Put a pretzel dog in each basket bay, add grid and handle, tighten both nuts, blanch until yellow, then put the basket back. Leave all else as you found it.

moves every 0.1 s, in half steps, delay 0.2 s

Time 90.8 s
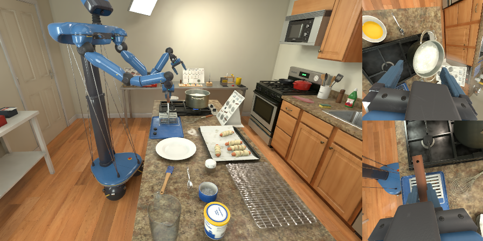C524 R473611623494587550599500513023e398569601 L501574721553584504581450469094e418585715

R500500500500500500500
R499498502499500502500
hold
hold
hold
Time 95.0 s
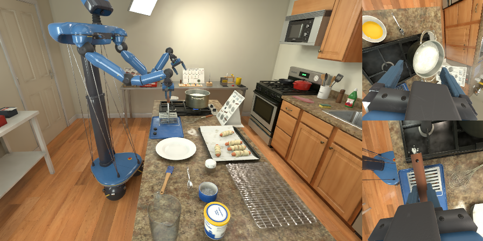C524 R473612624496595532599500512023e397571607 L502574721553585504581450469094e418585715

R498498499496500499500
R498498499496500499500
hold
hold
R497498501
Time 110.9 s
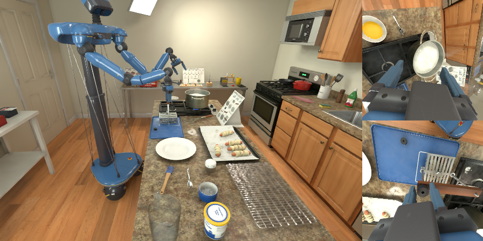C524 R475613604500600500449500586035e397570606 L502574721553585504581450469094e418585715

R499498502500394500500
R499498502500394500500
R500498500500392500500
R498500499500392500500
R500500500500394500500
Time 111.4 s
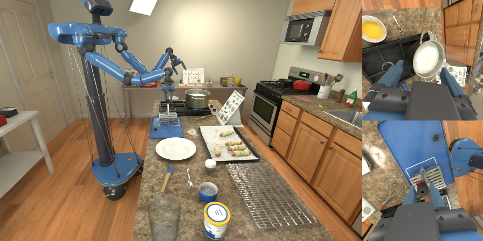C524 R475613604500600500400500502035e397570606 L502574721553585504581450469094e418585715

R500500500500394500500
R500498500500394500500
R498498499500394500500
R498500499500392500500
R499500502500394500500
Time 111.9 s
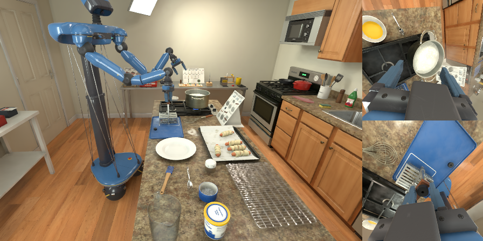C524 R476613604500600500447500415035e397570606 L502574721553585504581450469094e418585715

R499500502500394500500
R500498500500394500500
R500500500500392500500
R500500500498392499500
R498498499498394499500
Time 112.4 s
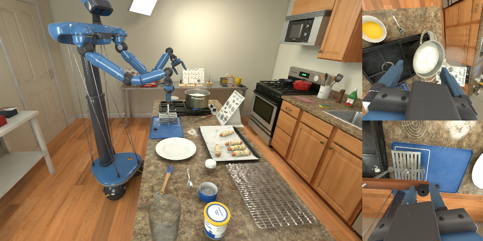C524 R475613604500600500545500411035e397570606 L502574721553585504581450469094e418585715

R498498499500394500500
R500500500500394500500
R500500500500392500500
R499498502500392500500
R500498500500394500500
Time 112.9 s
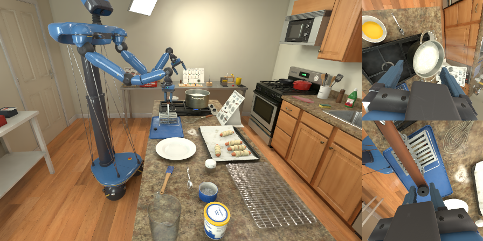C524 R475613604500600500600500493035e397570606 L502574721553585504581450469094e418585715

R500500500500394500500
R498500499500396500500
R498500499500412500500
R500500500500434500500
R500498500500462500500
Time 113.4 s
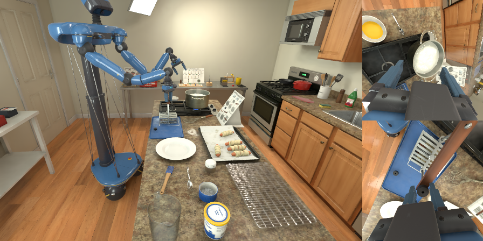C524 R475613604500600500558500582035e397570606 L502574721553585504581450469094e418585715

hold
hold
R499500502501500498480
hold
hold
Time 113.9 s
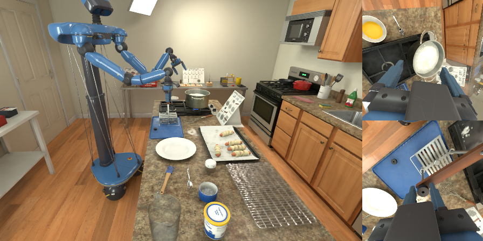C524 R476613604500600500529500596035e397570606 L502574721553585504581450469094e418585715

hold
hold
hold
hold
hold
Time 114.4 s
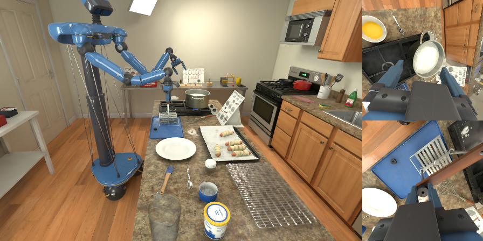C524 R475613604500600500529499596027e397571606 L502574721553585504581450469094e418585715

R498500499500524500500
R498500499500550500500
R498500499499576502500
R500500500499596502500
R498500499500604500500
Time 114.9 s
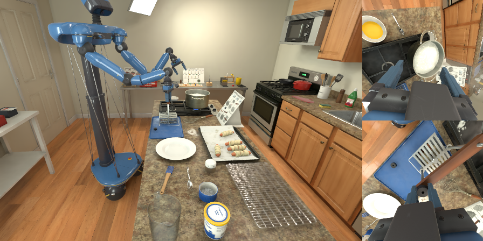C524 R475613604501600500546499589027e397571606 L502574721553585504581450469094e418585715

R498500499500606500500
R498498499500606500500
R500498500500606500500
R500498500500606500500
R500498500500608500500
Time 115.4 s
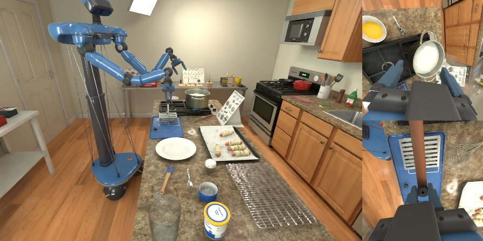C524 R475613604501600500599499511027e397571606 L502574721553585504581450469094e418585715

R498498499502606501500
R498498499500606500500
R497498501500606500500
R499498502500608500500
R499498502500606500500
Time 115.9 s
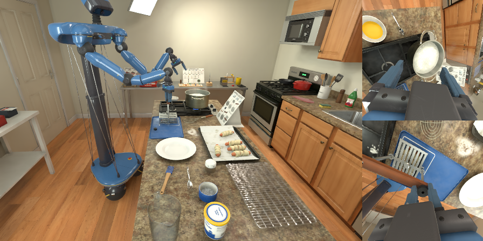C524 R476613604500600500561500421027e397571606 L502574721553585504581450469094e418585715

R499498502500606500500
R499498502500606500500
R499498502501606498500
R499498502501606498500
R499498502502606501500
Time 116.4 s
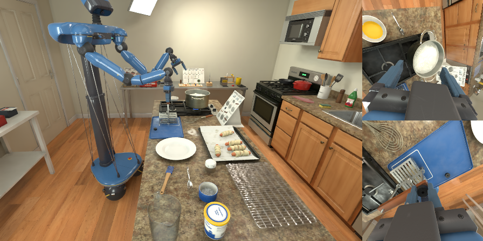C524 R475613604500600499464500407027e397570606 L502574721553585504581450469094e419585715

R499498502503606499500
R499498502501608498500
R499498502500608500500
R501498503500606500500
R501498503500606500500
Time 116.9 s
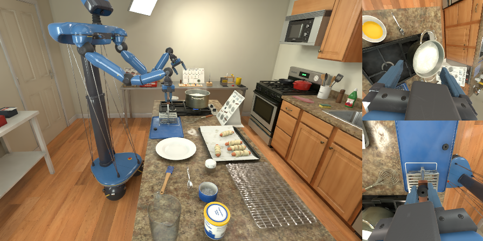C524 R475613604500600500402500483027e397571606 L502574721553585504581450469094e418585715

R499498502500606500500
R500498500500606500500
R500498500500604500500
R499498502500584500500
R499498502500560500510
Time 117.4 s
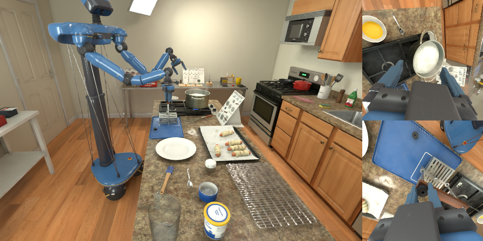C524 R475613604500600500434500575027e397570606 L502574721553585504581450469094e418585715

R499498502500532500508
hold
hold
hold
hold
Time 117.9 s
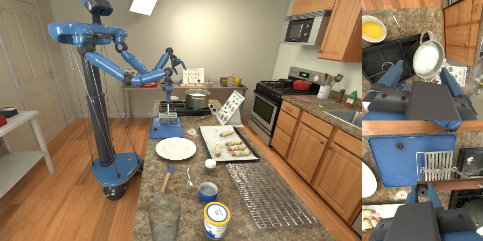C524 R475613604500600500476500597027e397571606 L502574721553585504581450469094e419585715

R500500500500498500500
R498500499500484500500
R498500499500466500500
R500502500500436500500
R500500500500406500500
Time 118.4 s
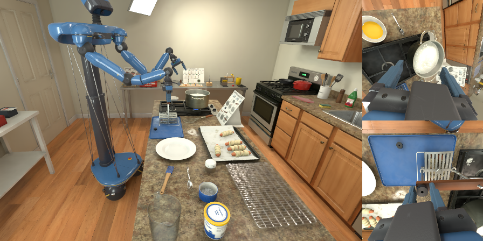C524 R475613604500600500471500596035e397570606 L502574721553585504581450469094e418585715

R500498500500396500500
R500498500500394500500
R498500499500392500500
R498500499500394500500
R500500500500394500500
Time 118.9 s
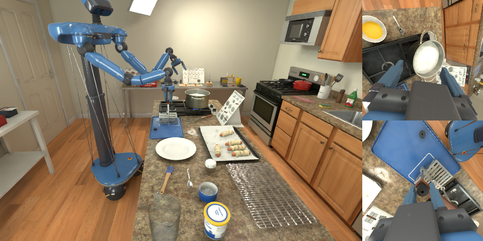C524 R476613604500600500409500542035e397570606 L502574721553585504581450469094e418585715

R500500500500394500500
R500498500500394500500
R500498500500392500500
R497500501500392500500
R497500501500394500500
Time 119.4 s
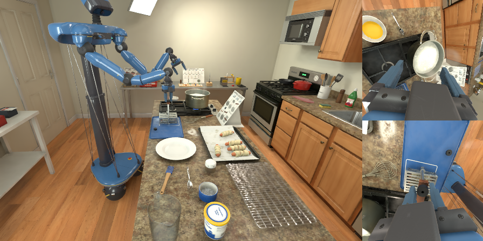C524 R476613604500600500417500444035e397570606 L502574721553585504581450469094e418585715

R500500500500394500500
R500498500500394500500
R500498500500394500500
R500500500500392500500
R498500499498392499500
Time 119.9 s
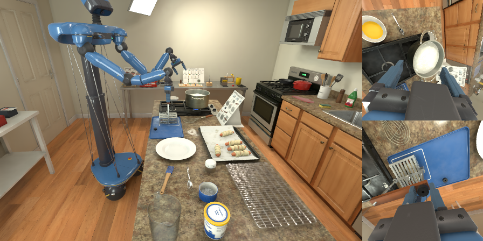C524 R475613604500600500505500400035e397570606 L502574721553585504581450469094e418585715

R498498499498394499500
R499498502500394500500
R499500502500392500500
R500500500500394500500
R500500500500394500500
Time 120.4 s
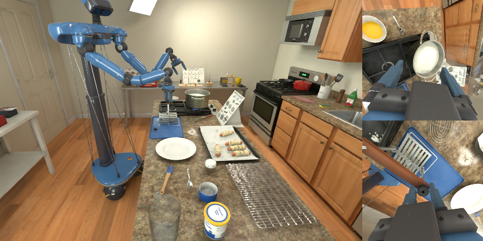C524 R475613604500600500588500453035e397571606 L502574721553585504581450469094e418585715

R500498500500392500500
R498500499500392500500
R498500499500394500500
R500500500500398500500
R500498500498412499500
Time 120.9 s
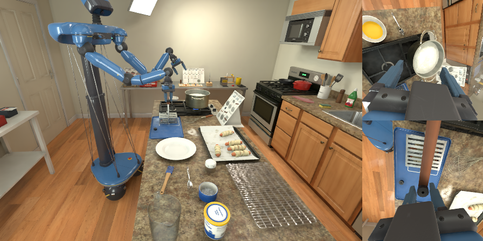C524 R475613604500600500585500552035e397570606 L502574721553585504581450469094e418585715

R500498500501432498500
R499500502500462500500
R500500500500488500500
hold
R498498499500500500480
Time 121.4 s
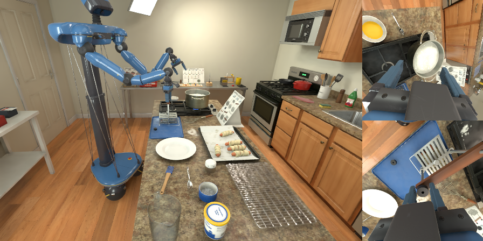C524 R475613604500600500530500595035e397570606 L502574721553585504581450469094e418585715

hold
hold
hold
hold
hold
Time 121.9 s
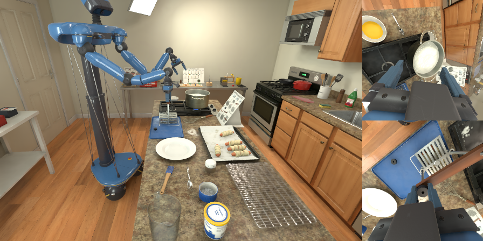C524 R475613604500600500529500596027e397570606 L502574721553585504581450469094e418585715

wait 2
R500500500500524500500
R500500500500550500500
R500500500500576500500
R500500500500590500500
R500500500500574500500
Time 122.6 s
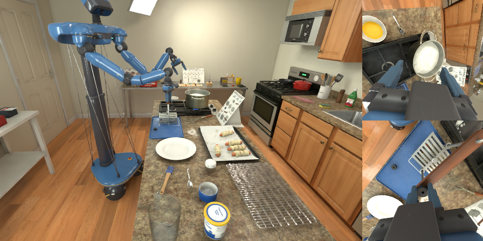C524 R475613604500600500553500585026e397570606 L502574721553585504581450469094e418585715

R500500500500550500500
R500500500500538500500
R498500499500534500500
R498500499500534500500
R498500499500540500500
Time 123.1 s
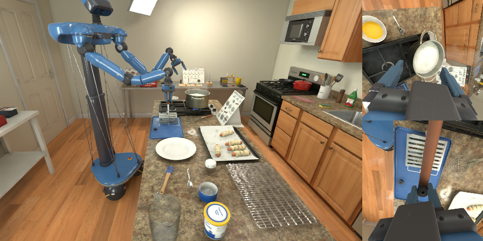C524 R476613604500600500591500542026e397570606 L502574721553585504581450469094e418585715

R498500499500566500500
R498500499500592500500
R498500499500604500500
R498498499500606500500
R497498501500606500500
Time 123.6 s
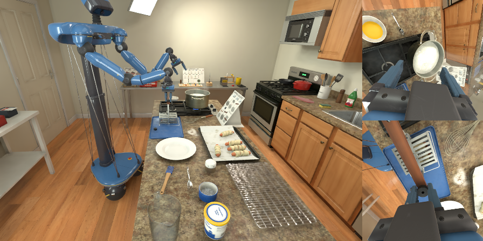C524 R476613604500600500598500480026e397570606 L502574721553585504581450469094e418585715

R499498502500606500500
R499498502500606500500
R499498502500606500500
R499498502500606500500
R499498502500606500500
